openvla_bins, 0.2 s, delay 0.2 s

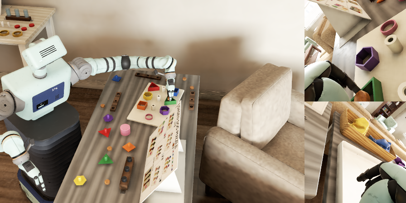R -473 335 1389, 0 79 62, 73 43 -54, 61, tips 13 -11 103, 13 89 104, 5 37 62. L 101 -23 1974, -1 79 62, -20 -60 77, 11, tips 14 -23 104, 13 -55 105, 5 -38 53. Base. Camera 1260, 1 -78 -62

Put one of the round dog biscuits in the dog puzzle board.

128 128 128 128 128 128 192 128 128 128 128 128 128 128 128 128 128 128 128 128 128 128 32 126 142 130 126 118 131 128 128 128 128 128 128
